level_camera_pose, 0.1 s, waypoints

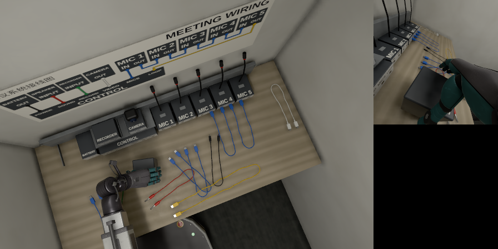R -199 1240 14, -2 98 21, 100 0 9, 93, tips 14 -25 115, 21 119 109, 4 120 113, -12 121 110, -29 115 88. Base. Camera 1404, 0 98 18, 100 0 0
R450810254498598521600500509093t500500500i500500500m500500500r500500500l500500500 B500500500

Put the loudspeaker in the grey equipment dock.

R450812254498598520599500511093t501500500
